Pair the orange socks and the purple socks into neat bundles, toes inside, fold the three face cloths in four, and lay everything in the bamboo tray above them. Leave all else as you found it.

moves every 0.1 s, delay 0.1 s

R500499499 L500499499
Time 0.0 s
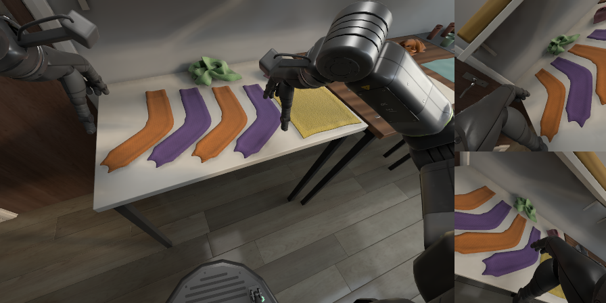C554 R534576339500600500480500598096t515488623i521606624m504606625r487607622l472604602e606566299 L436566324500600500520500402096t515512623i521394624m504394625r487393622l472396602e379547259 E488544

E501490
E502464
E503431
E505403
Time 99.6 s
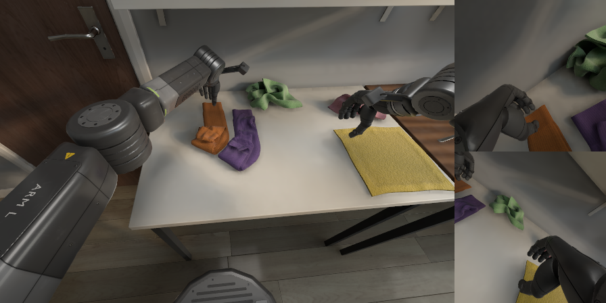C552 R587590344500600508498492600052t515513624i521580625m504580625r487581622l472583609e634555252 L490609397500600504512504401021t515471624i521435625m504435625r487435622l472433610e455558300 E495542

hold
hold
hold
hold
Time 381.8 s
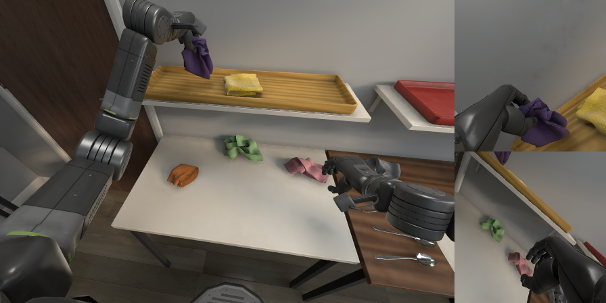C546 R573608325499594534497466594031t515524624i521569625m504569625r487570621l473571610e637552241 L475548414513582556481557420007t514464624i520442626m504442626r487448623l473449610e433576320 E508546

L502513522
L501518519
L501519515
L501513508
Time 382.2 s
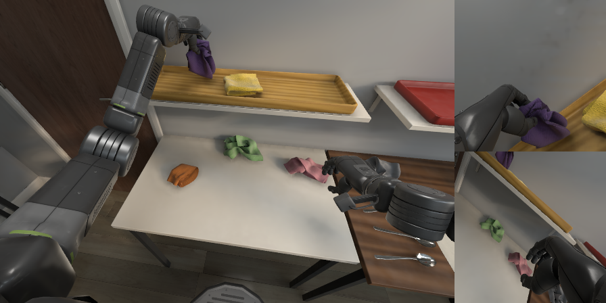C546 R573608325499594534497466594031t515524624i521569625m504569625r487570621l473571610e637552241 L476554423513582556481557420007t514464624i520442626m504442626r487448623l473449610e436575321 E508546

L500505502
hold
hold
hold
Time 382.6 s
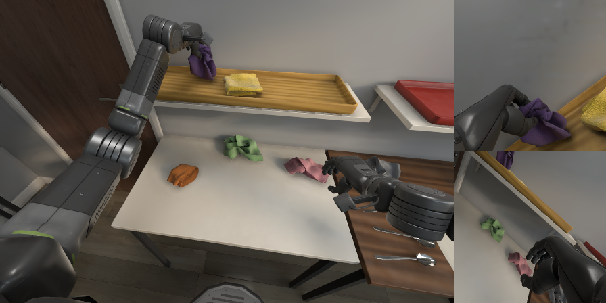C546 R573608325499594534497466594031t515524624i521569625m504569625r487570621l473571610e637552241 L477557424513582556481558421007t514464624i520442626m504442626r487448623l473449610e437576320 E508546

hold
L498499499
L497498499
hold
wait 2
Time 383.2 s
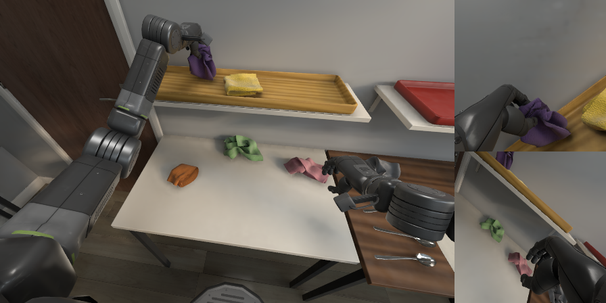C546 R573608325499594534497466594031t515524624i521569625m504569625r487570621l473571610e637552241 L477557424513582556481558421007t514464624i520442626m504442626r487448623l473449610e436576320 E508546

hold
L501499503
L503500507499500499500
L505501509
L505501508
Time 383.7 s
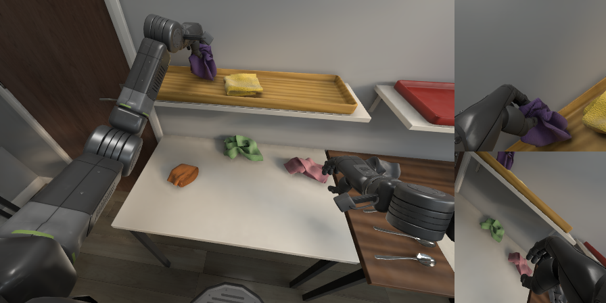C546 R573608325499594534497466594031t515524624i521569625m504569625r487570621l473571610e637552241 L478557427514582555481557420007t514464624i520442626m504442626r487448623l473449610e438574321 E508546

L504502504
L501502500
L499504494
L497506489
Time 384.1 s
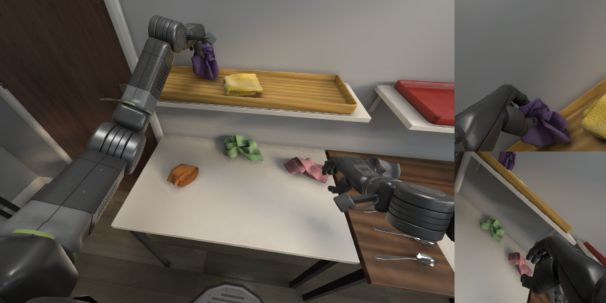C546 R573608325499594534497466594031t515524624i521569625m504569625r487570621l473571610e637552241 L479558427514582555481557420007t514464624i520442626m504442626r487448623l473449610e439574321 E508546

L496508486
L496508485
L496509485
L496509486
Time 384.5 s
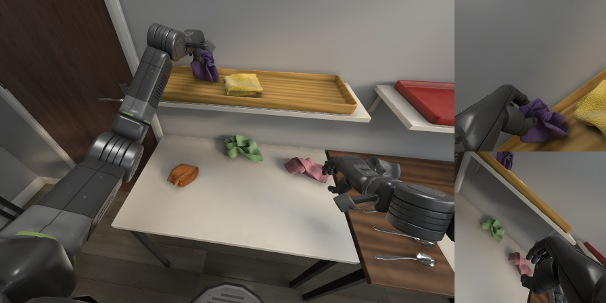C546 R573608325499594534497466594031t515524624i521569625m504569625r487570621l473571610e637552241 L478562422514582555481557420007t514464624i520442626m504442626r487448623l473449610e436581319 E508546

L497509487499499500500
L498509487498500500500
L498508487498500501500
L497509488498500501500
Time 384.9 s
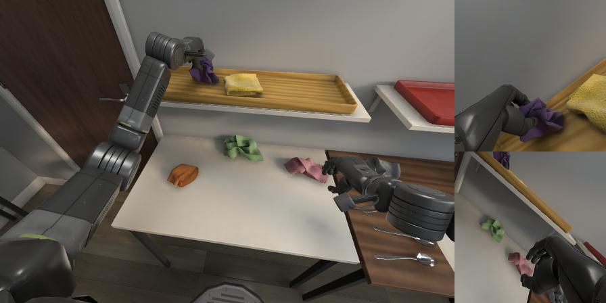C546 R573608325499594534497466594031t515524624i521569625m504569625r487570621l473571610e637552241 L478566417513583554481556419007t514464624i520442626m504442626r487448623l473449610e434585317 E508546

L497509489498500500500
L497509490497500500500
L498509491497500500500
L498509492497500501500
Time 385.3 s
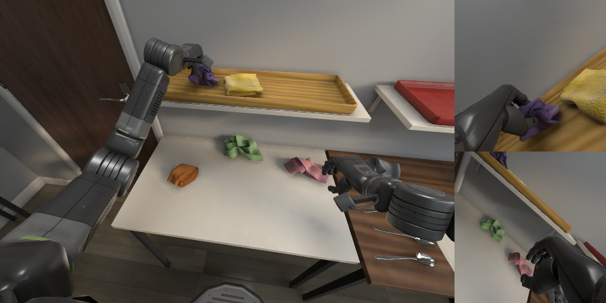C546 R573608325499594534497466594031t515524624i521569625m504569625r487570621l473571610e637552241 L477570414512585551481553417007t514464624i520443626m504442626r487448623l473449610e432588315 E508546

L498509492497500501500
L498508493497500501500
L498508494
L498506495498500500500
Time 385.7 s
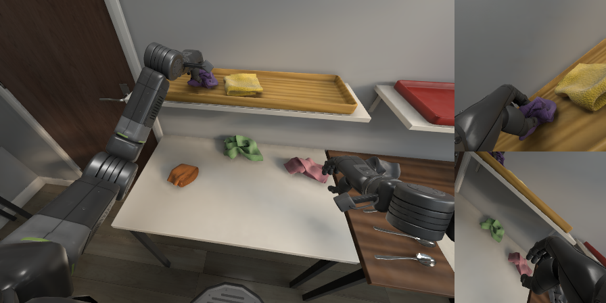C546 R573608325499594534497466594031t515524624i521569625m504569625r487570621l473571610e637552241 L477574411511587548480549415007t514464624i520443626m504442626r487448623l473449610e431590314 E508546

L498503496
hold
L499499499
hold
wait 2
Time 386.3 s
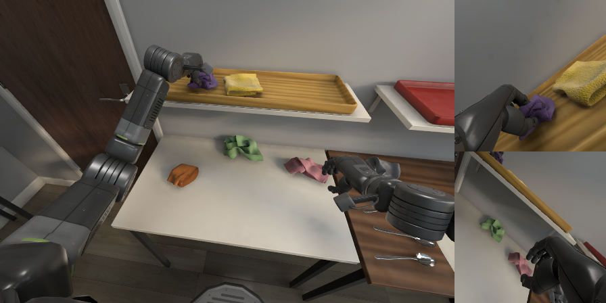C546 R573608325499594534497466594031t515524624i521569625m504569625r487570621l473571610e637552241 L476575411511588547480548415007t514464624i520443626m504442626r487448623l473449610e431591314 E508546

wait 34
L499498499498500500500
L499496498497500501500t504476490i500514494m500506497r500498499l499496500
L499495498497500501500t502494497i500501498m500497499r500493500l499490500
L499496498497500501500t501510500i500490499m500490500r500484500l499484500
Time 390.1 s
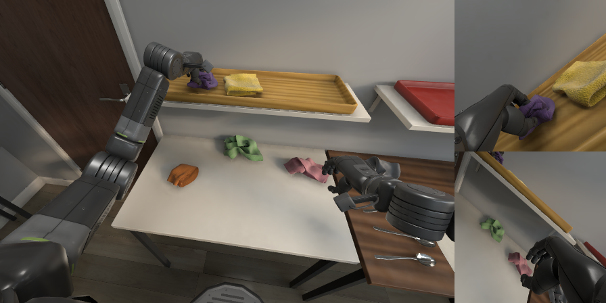C546 R573608325499594534497466594031t515524624i521569625m504569625r487570621l473571610e637552241 L476574410511589544479546413008t514464624i521442626m504440626r487445622l472445609e431589315 E508546

Lt501513500i500487499m500489500r501487499l500484500
Lt500513500i500488499m500490499r501492499
Lt500507500i500494500m500496500r500494499l501494500
Lt500501500i500499500r500496500
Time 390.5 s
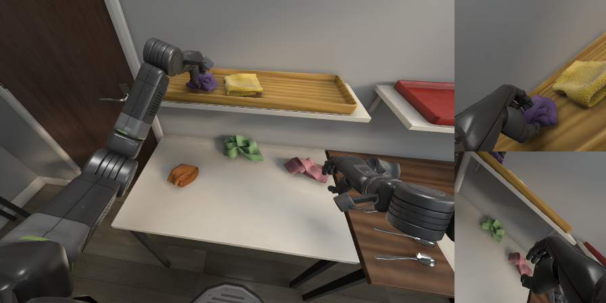C546 R573608325499594534497466594031t515524624i521569625m504569625r487570621l473571610e637552241 L476574410510590543479544413034t515478624i521428625m504429625r488432621l472429610e432588315 E508546

hold
Lm500501500
Li500501500
hold
